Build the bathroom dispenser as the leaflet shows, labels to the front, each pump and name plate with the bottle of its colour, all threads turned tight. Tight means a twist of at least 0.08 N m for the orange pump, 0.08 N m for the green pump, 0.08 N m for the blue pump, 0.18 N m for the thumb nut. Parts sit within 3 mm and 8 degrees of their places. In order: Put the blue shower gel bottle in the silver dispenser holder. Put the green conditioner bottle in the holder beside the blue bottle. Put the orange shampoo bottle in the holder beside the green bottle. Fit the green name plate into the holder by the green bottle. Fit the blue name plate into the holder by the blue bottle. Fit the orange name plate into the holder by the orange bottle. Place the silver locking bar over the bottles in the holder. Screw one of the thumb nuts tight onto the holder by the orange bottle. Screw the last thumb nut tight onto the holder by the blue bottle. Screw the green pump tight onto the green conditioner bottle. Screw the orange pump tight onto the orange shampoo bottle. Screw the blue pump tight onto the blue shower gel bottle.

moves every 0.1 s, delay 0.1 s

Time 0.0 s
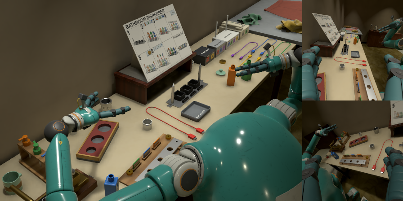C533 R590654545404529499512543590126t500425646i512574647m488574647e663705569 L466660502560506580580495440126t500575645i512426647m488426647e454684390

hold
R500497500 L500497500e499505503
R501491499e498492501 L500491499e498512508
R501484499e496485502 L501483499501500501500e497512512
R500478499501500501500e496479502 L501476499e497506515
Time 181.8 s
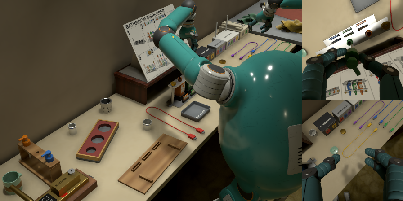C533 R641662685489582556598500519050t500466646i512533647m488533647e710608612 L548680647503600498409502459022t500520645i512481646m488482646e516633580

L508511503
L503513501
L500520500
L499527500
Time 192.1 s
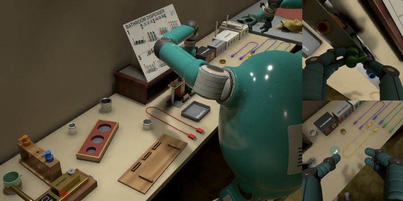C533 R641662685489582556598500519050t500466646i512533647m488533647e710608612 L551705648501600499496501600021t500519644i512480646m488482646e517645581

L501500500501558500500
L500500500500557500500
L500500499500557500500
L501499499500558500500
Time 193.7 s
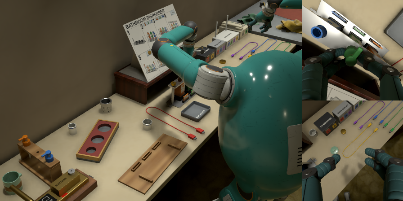C533 R641662685489582556598500519050t500466646i512533647m488533647e710608612 L549706647500600500489500401019t500518644i512478646m488487644e515645581

hold
L504500499t500491497i500513497m500502499
L503498500t500497499i500505499m500501500
L503489500t500501500i500499500m500499500
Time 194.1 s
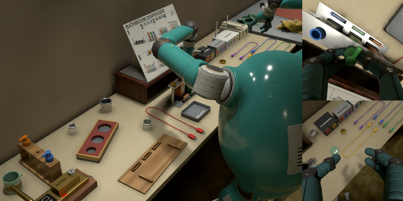C533 R641662685489582556598500519050t500466646i512533647m488533647e710608612 L549706647500600500486500401019t500518645i512478646m488486645e515645581

L503478500t500502500i500498500m500498500
L502470499502500499500t500503499i500497499m500498499
L496471496504499500500t500505500i500497500m500493500
L484471490511500500500t500510501i500492500m500487501
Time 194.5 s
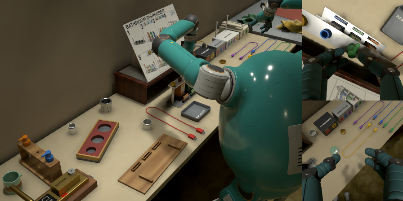C533 R641662685489582556598500519050t500466646i512533647m488533647e710608612 L550696647501600502486502401024t500521644i512475646m488484645e515641580

L472472482517500501500t500509501i500495500m500488501
L461474474520499504500i500497500m500492501
L455475469520499507500t500503500m500496501
L452477467519500509500
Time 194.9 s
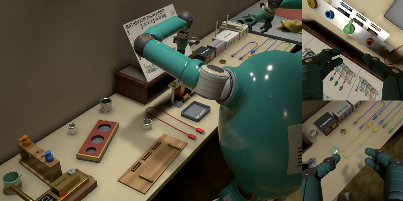C533 R641662685489582556598500519050t500466646i512533647m488533647e710608612 L536684639496596528486527405042t500530645i512470646m488472646e497635566

L452478468516499510500
L453479469513499510500m500499500
L455481471510499508500
L464484477507499505500
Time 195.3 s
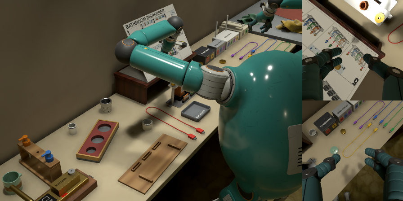C533 R641662685489582556598500519050t500466646i512533647m488533647e710608612 L515674626482585549481546413043t500531645i512470646m488470647e481630541

L475489484503499503500
L487495492
hold
hold
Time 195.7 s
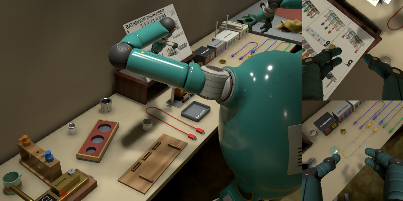C533 R641662685489582556598500519050t500466646i512533647m488533647e710608612 L505670620478582553480549415044t500531645i512470646m488470647e477627527

hold
hold
B498503500
B496507500
B493512500
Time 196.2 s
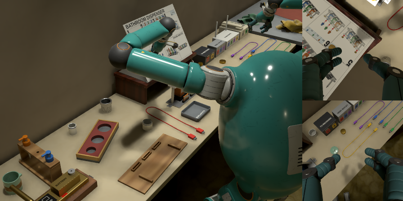C533 R641663685489582556598500519050t500466646i512533647m488533647e710608611 L506670620478582553480549415044t500531645i512470646m488470647e476627526

B490517500
B487521500
B484525500
B482528500
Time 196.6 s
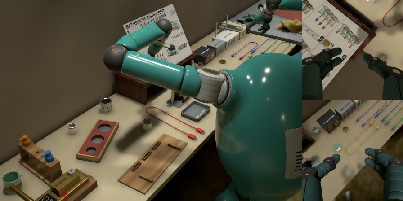C533 R636663678489582556598500519050t500466646i512533647m488533647e705608605 L501670613478582553480549415044t500531645i512470646m488470647e472627520

B481531501
B480534501
B479535500
B478536500
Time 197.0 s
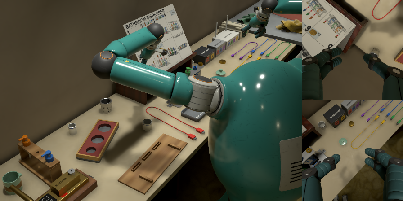C533 R627662665489582556598500519050t500466646i512533647m488533647e696608592 L492670600478582553481549415044t500531645i512470646m488470647e463627507

B477537500
B477537500
B478536500
B479534500
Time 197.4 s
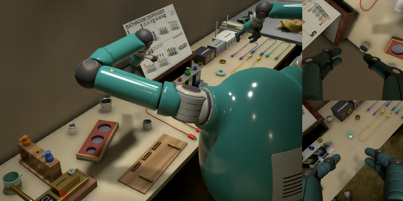C533 R616662649489582556598500519050t500466646i512533647m488533647e686608576 L481670584478582553480549415044t500531645i512470646m488470647e452627491

B481531500
B482529500
B484526501
B486522501
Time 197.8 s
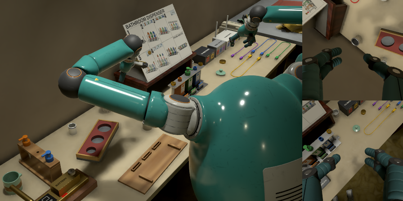C533 R607662636489582556598500519050t500466646i512533647m488533647e676608563 L472670570478582553481549415044t500531645i512470646m488470647e443627478

B489517500
B492513500
B495508500
hold
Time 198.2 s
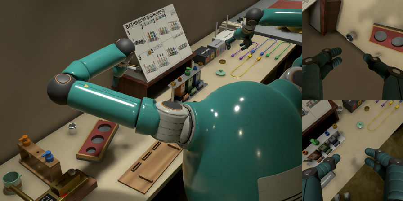C533 R602662628489582556598500519050t500466646i512533647m488533647e671608555 L466670563478582553481549415044t500531645i512470646m488470647e437627469

hold
hold
L490500499501494497500
L478500497503487493500
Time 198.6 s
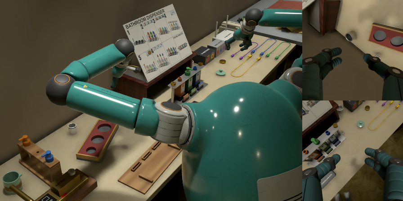C533 R601663627489582556598500519050t500466646i512533647m488533647e670608554 L466670562478582553481549415044t500531645i512470646m488470647e437627469

L472501495505478489500
L471501495507469485500
L472501496508464483500
L474501496509462483500
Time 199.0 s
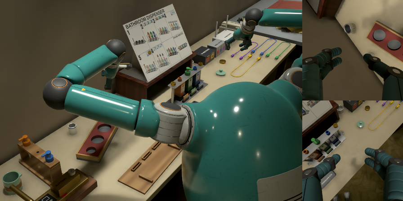C533 R601662627489582556598500519050t500466646i512533647m488533647e670608554 L455670560475582551516555418044t500531645i512470646m488470647e436628464

L477501495511462483500
L479501494512462483500
L480500494512462483500
L481501495512462483500e500498496
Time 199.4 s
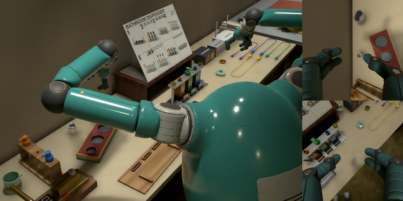C533 R601662627489582556598500519050t500466646i512533647m488533647e670608554 L444671558468582547569554452044t500531645i512470646m488470647e435629461

L481501495513462484500
L482501494514462484500
L482502494514462484500
L482501494515463484500
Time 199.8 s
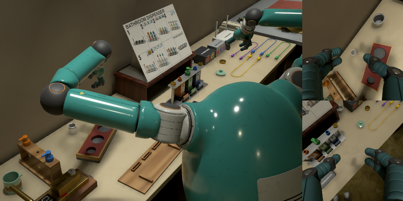C533 R601662627489582556598500519050t500466646i512533647m488533647e670608554 L436671555463582543592537510044t500531645i512470646m488470647e435629459

L482501493515463485500
L482501492515462485500
L483502493516462485500
L483502493516463485500
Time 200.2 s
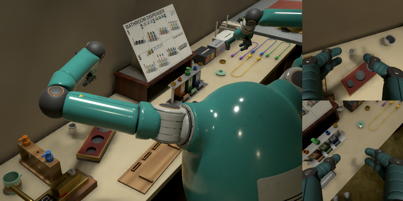C533 R601662627489582556598500519050t500466646i512533647m488533647e670608554 L428672552458582539576508564044t500531645i512470646m488470647e435630457

L483502492516463485500
L483502491516462486500
L483502491516462486500e500498495
L483502491517463486500
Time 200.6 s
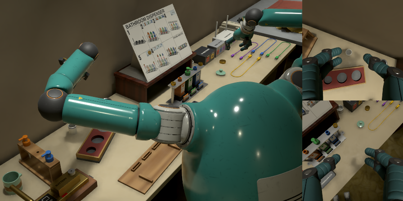C533 R601662627489582556598500519050t500466646i512533647m488533647e670608554 L420673548456583535528476593044t500531645i512470646m488470647e434632454

L483502491517463487500
L483503490517462487500
L483504489516462486500
L482504489516462486500
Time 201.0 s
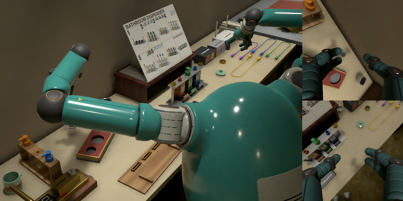C533 R601662627489582556598500519050t500466646i512533647m488533647e670608554 L413674544454584530469453583044t500531645i512470646m488470647e434631452

L482504489516462487500
L483504488516462487500
L483504487515462487500
L482505487515462487500
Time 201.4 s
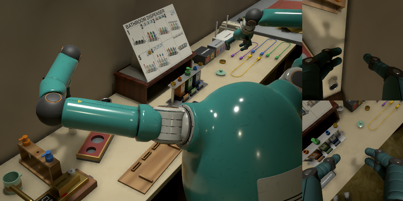C533 R601662627489582556598500519050t500466646i512533647m488533647e670608554 L405676539456586525423450538044t500531645i512470646m488470647e434632450

L482507486514461487500
L482507485513461487500
L482508484512461487500e500499498
L482508483511461486500e500499499
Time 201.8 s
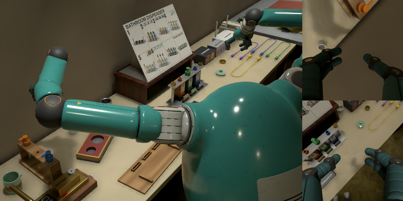C533 R601662627489582556598500519050t500466646i512533647m488533647e670608554 L397679532461590519409465478044t500531645i512470646m488470647e434633448

L481510482510461486500e500501499
L481512480508461485500
L481515479505461484500
L482519477502463483500
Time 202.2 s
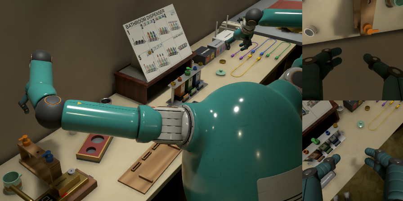C533 R601662627489582556598500519050t500466646i512533647m488533647e670608554 L389683524472595512434490426044t500531645i512470646m488470647e434633448

L484522476499466482500
L487525477498470482500
L492526485498479487500
L497522493498488494500
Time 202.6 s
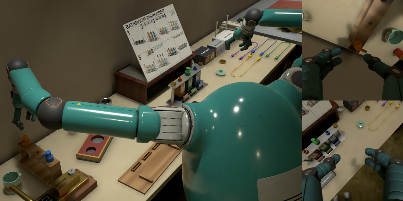C533 R601662627489582556598500519050t500466646i512533647m488533647e670609554 L383693514495600503479502402044t500531645i512470646m488470647e433639454

L499513498
hold
L500500500500500500500
hold
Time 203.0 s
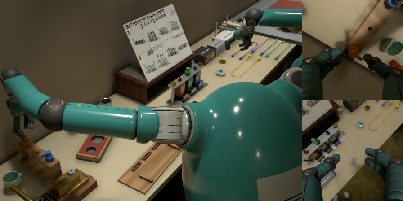C533 R601662627489582556598500519050t500466646i512533647m488533647e670609554 L383699512500600501490502401044t500531645i512470646m488470647e433642456

L500500500
L497505498499498500500
L495511497499496500500
L496514498499497500500
L499514499
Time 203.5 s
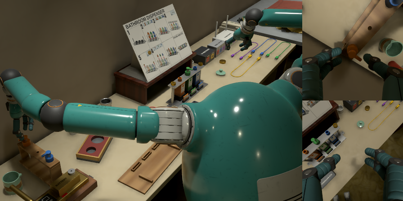C533 R601662627489582556598500519050t500466646i512533647m488533647e670609554 L381701511501600501493501400044t500531645i512470646m488470647e433643457

L500513499
L500513499
L500513500
L500512500t500496500i500504500m500504500
